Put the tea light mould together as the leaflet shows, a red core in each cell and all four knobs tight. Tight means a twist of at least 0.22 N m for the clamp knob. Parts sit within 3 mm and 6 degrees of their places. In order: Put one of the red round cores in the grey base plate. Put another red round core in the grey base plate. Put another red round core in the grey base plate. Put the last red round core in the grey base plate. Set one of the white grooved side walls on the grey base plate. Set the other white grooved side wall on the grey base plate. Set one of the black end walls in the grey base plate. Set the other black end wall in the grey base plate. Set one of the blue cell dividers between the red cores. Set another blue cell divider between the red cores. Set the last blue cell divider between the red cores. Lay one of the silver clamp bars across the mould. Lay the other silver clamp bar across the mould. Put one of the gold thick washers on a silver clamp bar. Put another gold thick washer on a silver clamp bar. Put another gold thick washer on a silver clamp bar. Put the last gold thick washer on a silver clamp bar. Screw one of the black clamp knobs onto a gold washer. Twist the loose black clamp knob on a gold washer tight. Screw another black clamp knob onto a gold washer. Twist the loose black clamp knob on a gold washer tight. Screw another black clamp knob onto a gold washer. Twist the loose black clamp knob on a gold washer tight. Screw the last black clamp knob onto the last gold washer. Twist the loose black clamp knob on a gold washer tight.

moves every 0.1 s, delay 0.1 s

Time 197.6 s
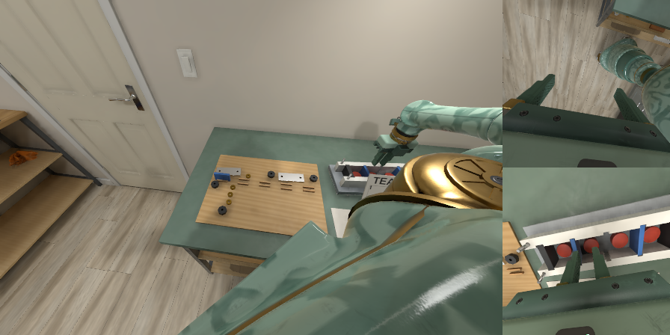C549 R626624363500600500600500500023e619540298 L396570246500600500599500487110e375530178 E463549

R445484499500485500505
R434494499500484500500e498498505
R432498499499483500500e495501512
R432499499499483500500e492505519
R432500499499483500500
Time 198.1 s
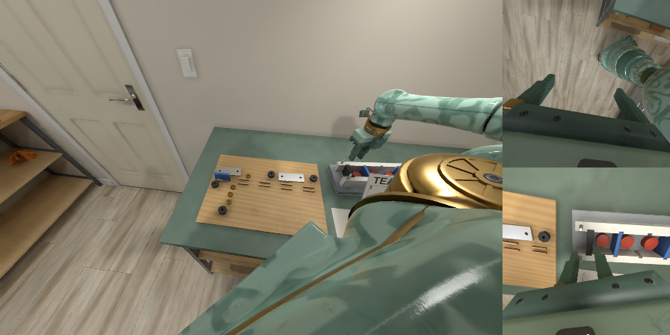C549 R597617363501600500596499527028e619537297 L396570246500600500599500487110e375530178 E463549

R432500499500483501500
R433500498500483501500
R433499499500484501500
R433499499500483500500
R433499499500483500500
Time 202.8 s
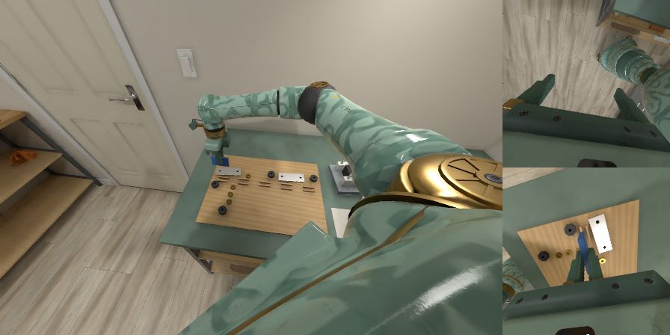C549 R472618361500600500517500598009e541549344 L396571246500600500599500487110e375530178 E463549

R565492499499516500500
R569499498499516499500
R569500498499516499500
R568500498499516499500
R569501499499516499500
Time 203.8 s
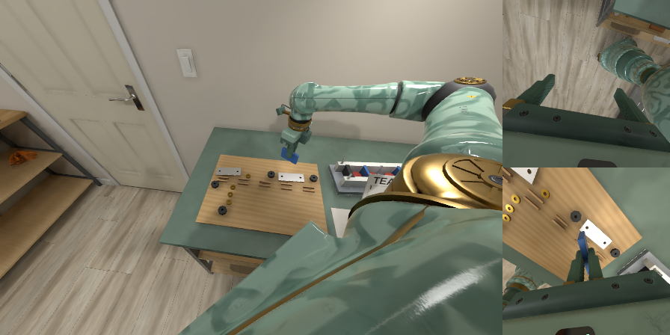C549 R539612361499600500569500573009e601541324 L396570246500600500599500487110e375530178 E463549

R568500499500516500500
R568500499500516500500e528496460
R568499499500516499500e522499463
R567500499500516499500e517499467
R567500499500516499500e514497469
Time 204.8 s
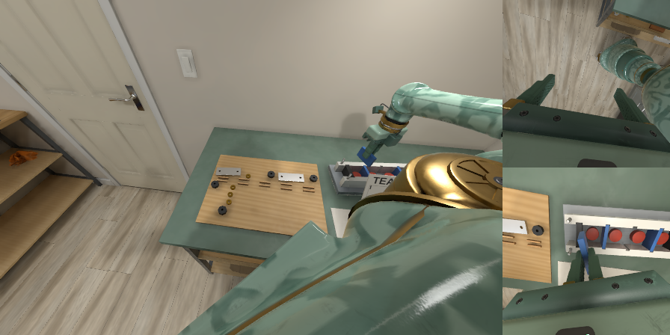C549 R611612360499600500598501522009e622538291 L396570246500600500599500487110e375530178 E463549

R561508499500514499500e499506504
R544520500501513499500
R525530501501510499500
R511529501
R502521501500501499500
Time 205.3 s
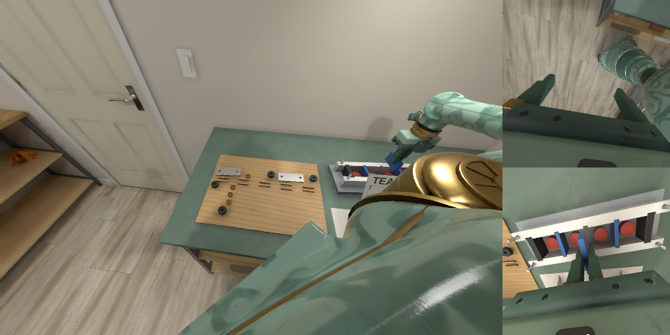C549 R638620360499600500600501497009e621542293 L396571246500600500599500487110e375530178 E463549

R499511501
hold
hold
hold
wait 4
R498501499500501500500
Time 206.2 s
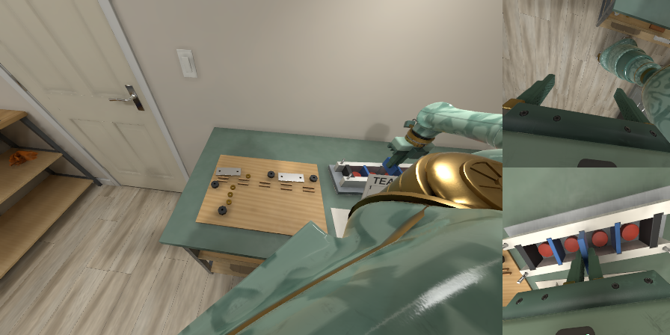C549 R638626360500600500600500496009e620543296 L396571246500600500599500487110e375530178 E463549

R497503498
R499505498
R500506499
R500507500
R500506500
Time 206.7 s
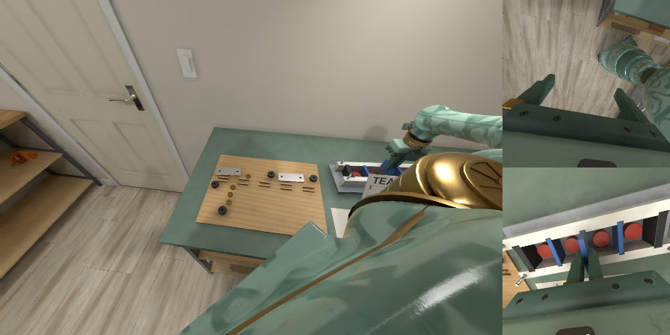C549 R638628360500600500600500496009e620543296 L396571246500600500599500487110e375530178 E463549

R500504500
R500501500
hold
hold
R499505500
R499511500
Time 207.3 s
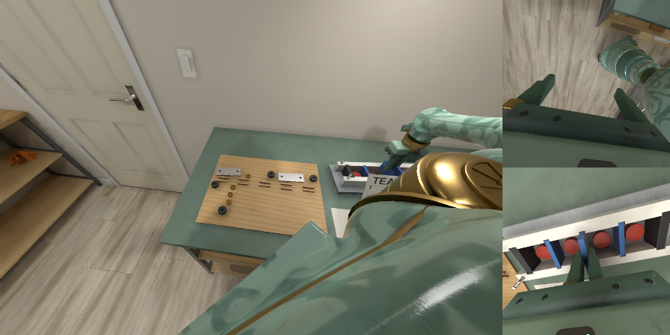C549 R638629360500600500600500496009e620544297 L396571246500600500599500487110e375530178 E463549

R499514500
R500514500
R499513500
R500512500
R500509500
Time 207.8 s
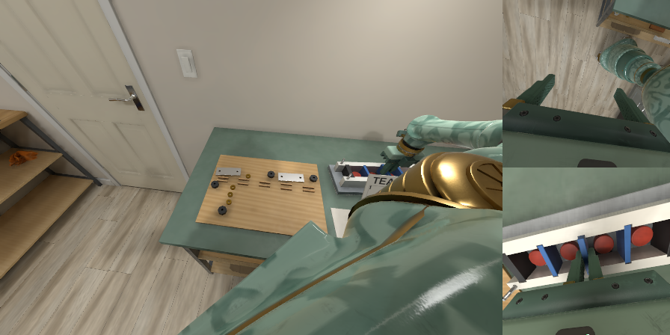C549 R638636360501600500600499496009e618545300 L396571246500600500599500487110e375530178 E463549

R500505500
R500502500
hold
hold
hold
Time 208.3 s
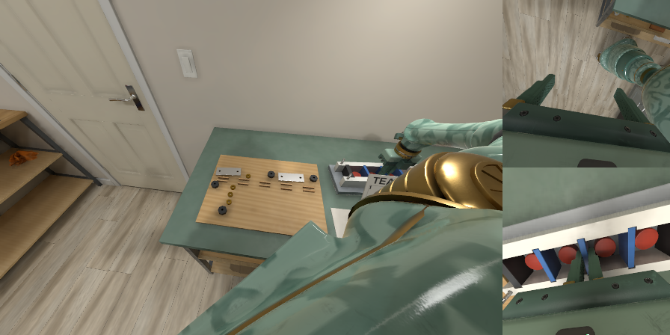C549 R638639360501600500600499496009e617546302 L396571246500600500599500487110e375530178 E463549

R500501499500500500514
hold
hold
hold
R499490499
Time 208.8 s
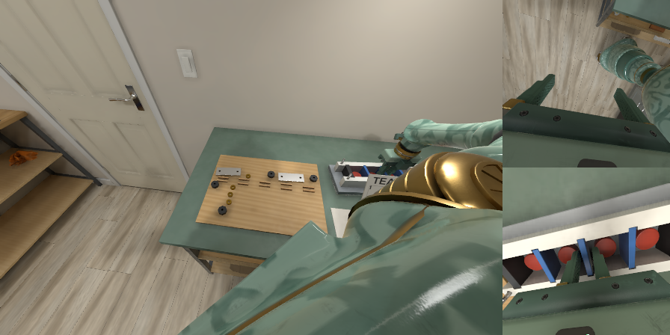C549 R638639360501600500600499496023e617546302 L396571246500600500599500487110e375530178 E463549

R499472500
R495457500500498501500e511491479
R487449500500493501500e510489477 Le500502500
R471457502500488500500e506489483
R452475504500485499500e503492492
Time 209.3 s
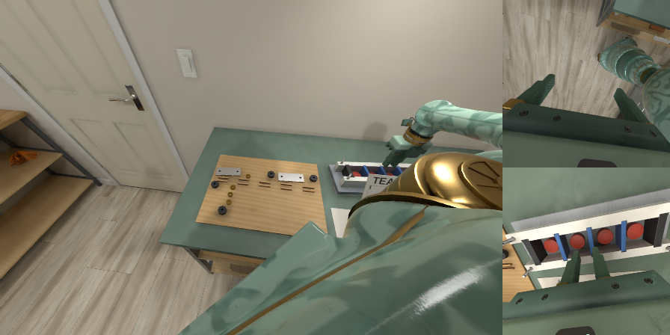C549 R634621360500600501600500502023e621543294 L396571246500600500599500487110e375531178 E463549

R439492505499483500531
R435497506499482500500
R435500505500482500500
R434500505500482501500
R434499505500482501500e490503524
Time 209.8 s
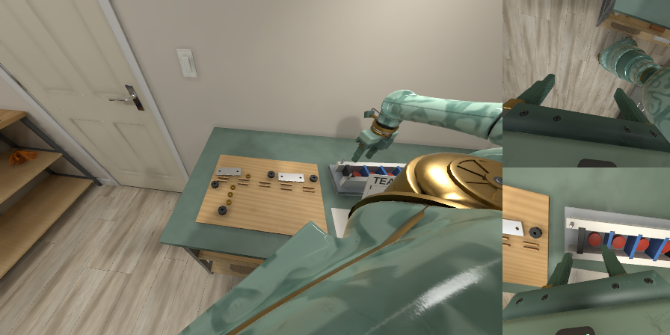C549 R602617362501600500594499533054e620539295 L396570246500600500599500487110e375531178 E463549

R435499505499483501500e488505526
R435499505500483501500
R436500505500483500500
R436500504500483500500
R435499505500483501500
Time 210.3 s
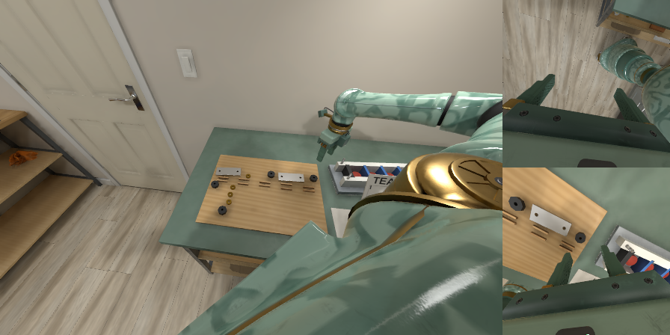C549 R568617365501600500580499561054e613540310 L396570246500600500599500487110e375531178 E463549

R436499505500482501500
R436499505500482500500
R436499505500483500500
R436499505500483501500e456501533
R436499505500483501500
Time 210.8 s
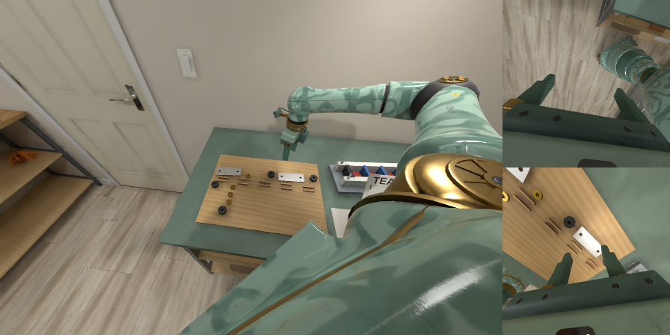C549 R533617368500600500556500583054e595542329 L396570246500600500599500487110e375531178 E463549

R437499505501483500500
R437500504501483500500
R436499505500483501500
R436500505500483501500
R437502505501483500500
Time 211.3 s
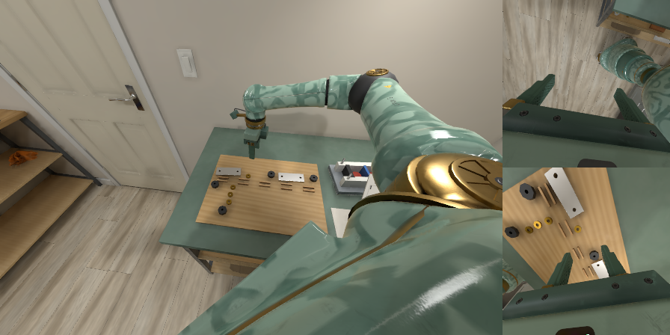C549 R499617370500600499528501596054e567543342 L396570246500600500599500487110e375531178 E463549

R446514504501484501500
R462535503501486501500
R480548503501490501500
R493550502e480525495
R500543502
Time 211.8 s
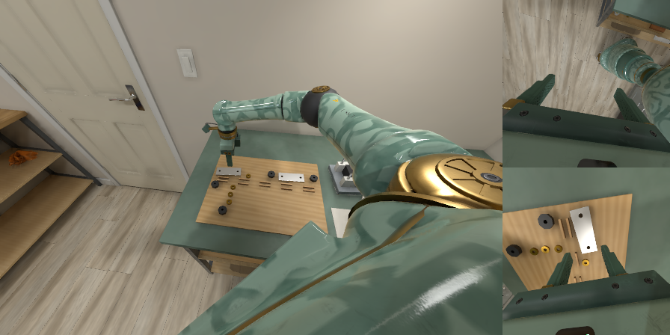C549 R478632372500600499503501600054e541553344 L396570246500600500599500487110e375531178 E463549

R502532501
R503520500
R502509501
hold
hold
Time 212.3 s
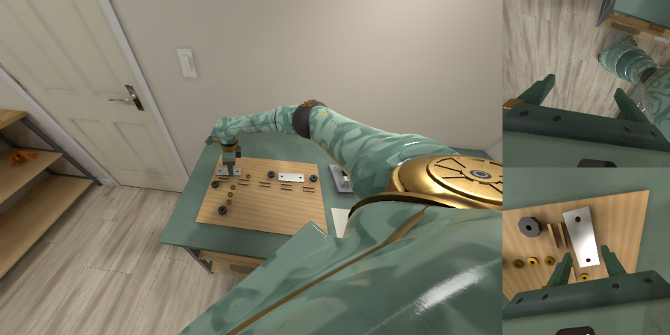C549 R478645372500600500503500600054e537560341 L396571246500600500599500487110e375531178 E463549

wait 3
R501499500
hold
R501499500
hold
hold
R500504499
R500508498
R500513498
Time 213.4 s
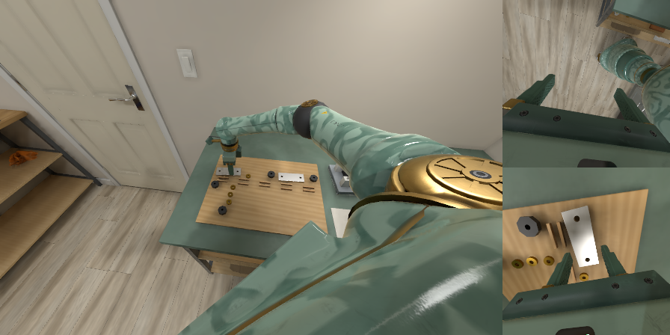C549 R478645372500600500504500600054e538560341 L396571246500600500599500487110e375531178 E463549

R501514500
R500509500
R500503500
hold
R500500499500500500460
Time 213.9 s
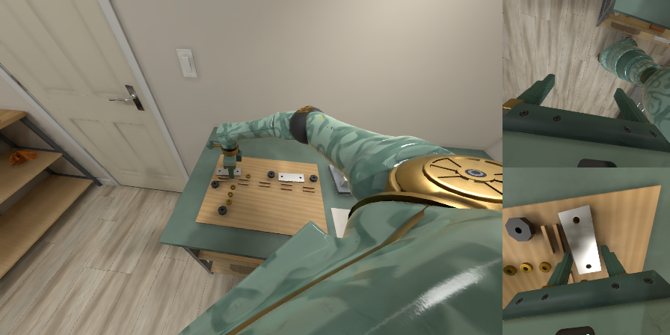C549 R478650372500600500504500600054e536563340 L396571246500600500599500487110e375531178 E463549

R500500499500500500460
R500499500500500500460
R501499500500500500490
R500499500500500500490
R500499500500500500490
hold
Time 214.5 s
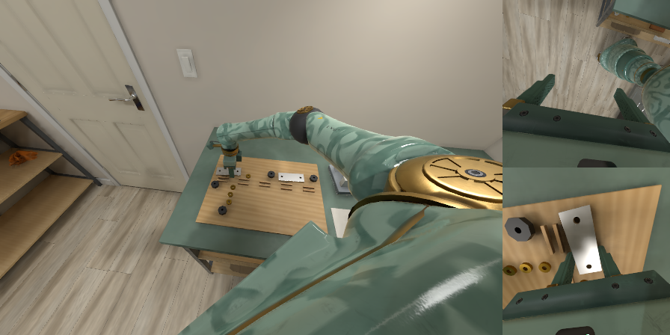C549 R478650372500600500504500600043e536564340 L396571246500600500599500487110e375531178 E463549

hold
R501489499
R501479499
R500474500
R500475500
R500484499
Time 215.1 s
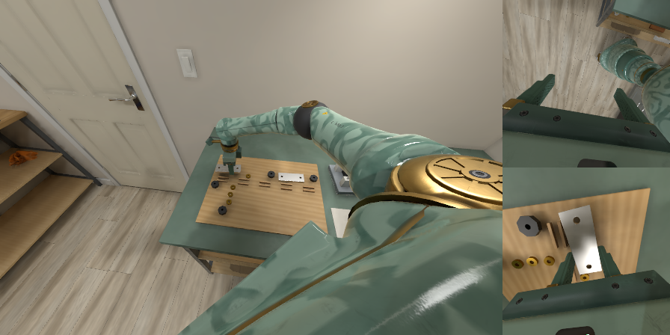C549 R478643372500600500504500600043e538560342 L396571246500600500599500487110e375531178 E463549

hold
hold
hold
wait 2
B496496500
B488489500
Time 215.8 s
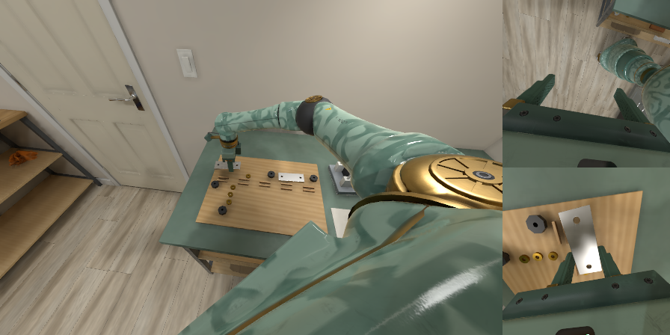C549 R478640372500600500504500600043e539558342 L396571246500600500599500487110e375531178 E463549

B480481499
B474475499
B469471499
R501499500 B467470499
B467470499
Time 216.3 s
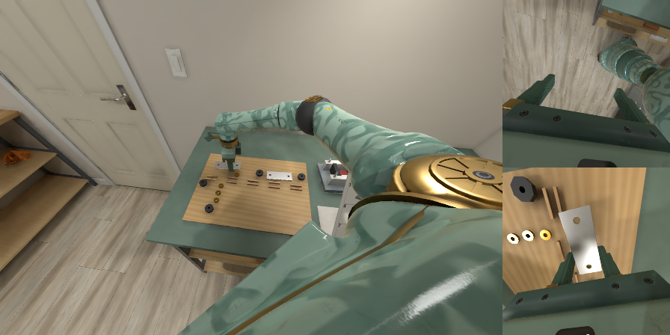C549 R478640371500600500504500600043e539558342 L396570246500600500599500487110e375531178 E463549

B470472499
B475476499
B482483499
B490491499
hold
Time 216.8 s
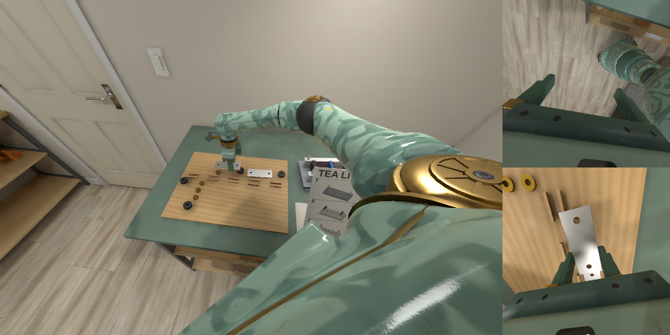C549 R478640372499600500504500600043e538558342 L396570246500600500599500487110e374531178 E463549

hold
hold
hold
hold
hold
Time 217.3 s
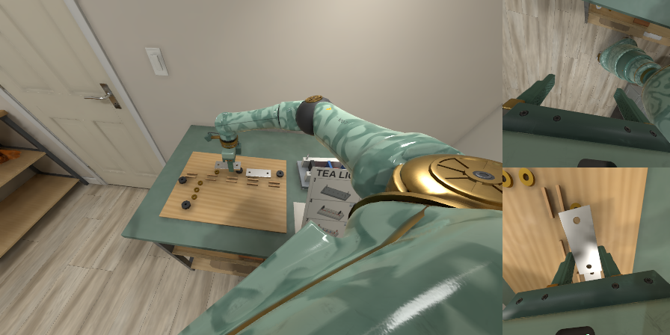C549 R478640372500600500504500600043e539558342 L396570246500600500599500487110e375531178 E463549

hold
hold
hold
R501481499
R502462499500501500500
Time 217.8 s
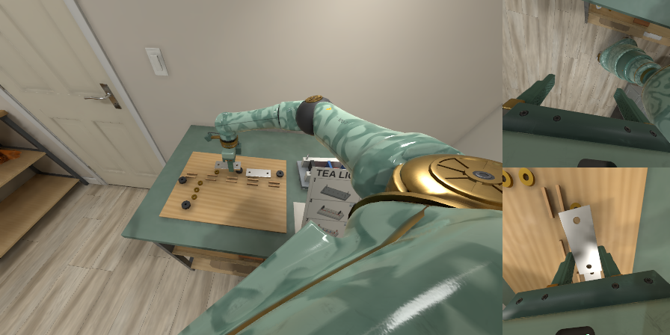C549 R478640372500600500504500600043e539558342 L396571246500600500599500487110e375531178 E463549

R509449499500504500500
R519449498499509500500
R538465497499513500500
R556485496499516500500
R565498496499517500500
